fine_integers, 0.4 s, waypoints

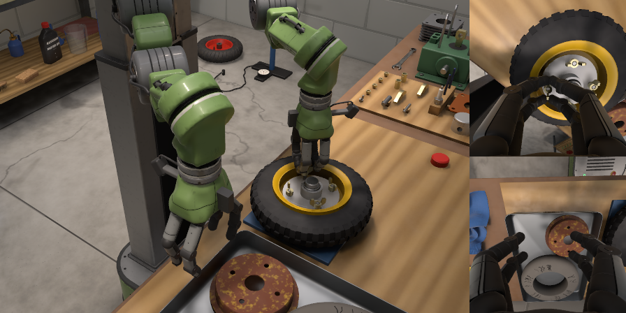R 426 -465 978, 0 1 -100, 1 100 1, 72, tips 19 -44 147, 18 44 147, -18 44 147, -18 -44 147. L 428 -122 916, 0 0 -100, 70 -71 0, 0, tips 18 7 146, 18 -4 145, -18 -7 146, -18 8 146. Base. Camera 770 -876 1566, -45 65 -61, 82 57 0
42558,-46518,97773,126,31410,127,7215,1878,-4391,14662,1842,4423,14675,-1842,4406,14670,-1842,-4365,14674,42804,-12165,91574,-29074,-11873,-27,0,1812,738,14595,1842,-367,14538,-1842,-696,14605,-1842,757,14615,0,0,0

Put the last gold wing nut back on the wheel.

42562,-46525,97764,125,31411,122,7227,1875,-4321,14678,1842,4438,14671,-1842,4421,14665,-1842,-4333,14683,42842,-12067,90743,-29071,-11892,-49,0,1812,115,14284,1842,605,14036,-1842,448,14082,-1842,-425,14101,1,-1,0
